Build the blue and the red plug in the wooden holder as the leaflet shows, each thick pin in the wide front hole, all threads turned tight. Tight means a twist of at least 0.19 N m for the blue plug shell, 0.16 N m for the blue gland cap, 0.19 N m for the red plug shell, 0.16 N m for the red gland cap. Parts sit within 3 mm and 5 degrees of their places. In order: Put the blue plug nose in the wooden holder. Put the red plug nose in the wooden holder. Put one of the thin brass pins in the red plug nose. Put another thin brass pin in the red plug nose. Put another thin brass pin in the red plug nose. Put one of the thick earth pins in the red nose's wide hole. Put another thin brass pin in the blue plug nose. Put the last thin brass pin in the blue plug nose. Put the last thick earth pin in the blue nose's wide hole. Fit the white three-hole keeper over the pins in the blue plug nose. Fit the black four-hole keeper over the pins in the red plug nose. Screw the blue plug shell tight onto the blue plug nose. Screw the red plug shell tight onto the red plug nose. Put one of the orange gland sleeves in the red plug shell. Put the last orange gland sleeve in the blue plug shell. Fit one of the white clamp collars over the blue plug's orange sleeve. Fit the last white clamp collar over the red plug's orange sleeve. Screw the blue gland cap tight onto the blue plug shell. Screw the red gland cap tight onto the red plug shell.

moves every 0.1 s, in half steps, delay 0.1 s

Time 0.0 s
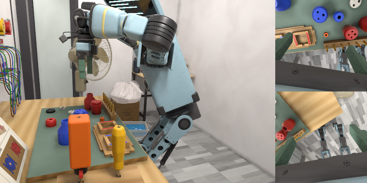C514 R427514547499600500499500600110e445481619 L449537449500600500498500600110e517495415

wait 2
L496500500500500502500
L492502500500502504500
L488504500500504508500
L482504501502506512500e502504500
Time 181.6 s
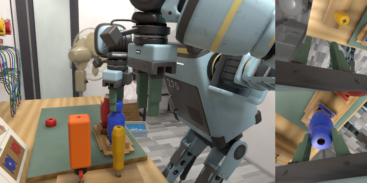C514 R484555405499600500541500591040e464505479 L507533345500600500458500591039e575507323

R500506498500604500500e502484504
R500506500498606500500
R500506500500606500500
R500506498500606500500
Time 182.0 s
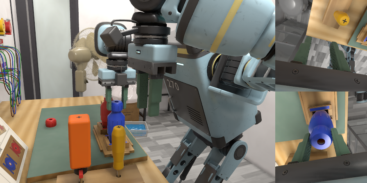C514 R484555405500600500597500526040e465501479 L507533344500600500458500591039e575507323

R500506500500606500500
R500506500500606500500
R500506500500606500500
R500506500500606500500
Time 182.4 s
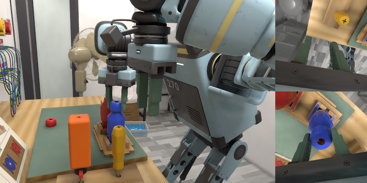C514 R484555405500600500586500449040e466498479 L507533344500600500458500591039e575507323

R500506500500606500500
R500506500500606500500e508480498
R500506500502606500500
R500506500500606500500
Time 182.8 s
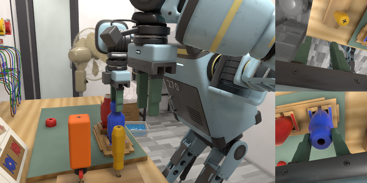C514 R484555405500600500533500406040e466495479 L507534345500600500458500591039e575507323

R500504500500606500500
R500504500500604500500
R500504500502606500500
R500504500500606500500
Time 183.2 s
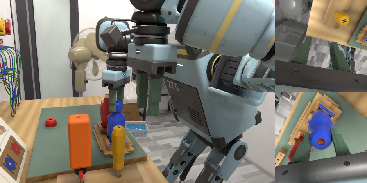C514 R484556405499600500448500415040e469490479 L507533345500600500458500591039e575508323

R500504500500598500500
R500504500500560500500
R500504500500522500500
hold
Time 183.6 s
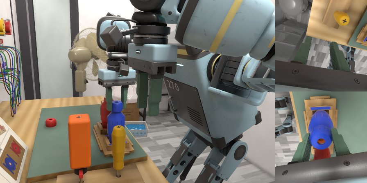C514 R484556405499600500414499448040e470487479 L507533344500600500458500591039e575508323

hold
R500502500500500500510
R500500500500492500500
R500500500500454500500
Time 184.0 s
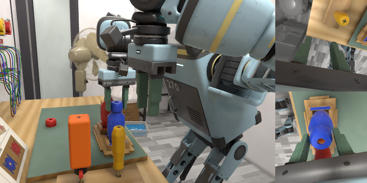C514 R484556405499600500415499448050e470487479 L507533344500600500458500591039e575508323

R500500500500412500500
R500500500502394500500e492518498
R500500500500392500500
R500500498500392500500
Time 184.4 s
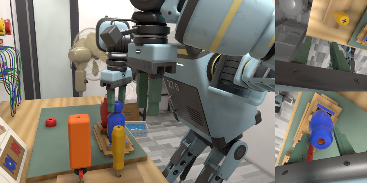C514 R484555405499600500473500404050e468491479 L507533344500600500458500591039e575507323

R500502500500392500500
R500498500500394500500
R498500500500394500500
R500500500500392500500
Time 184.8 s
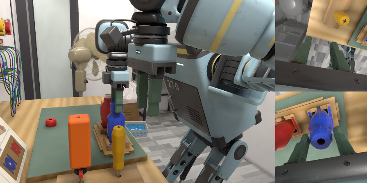C514 R484555405499600500542500409050e467495479 L507533344500600500458500591039e575507323

R500500500500390500500
R500500500500392500500
R500500500500394500500
R500502500500392500500e498510498
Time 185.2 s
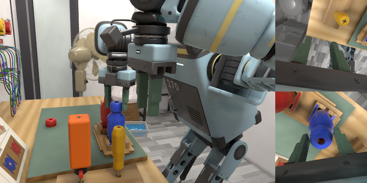C514 R484555405499600500598501480050e465500479 L507533344500600500458500591039e575507323

R500502500500392500500
R500500500500392500500
R500500500500392500500
R500500500500392500500
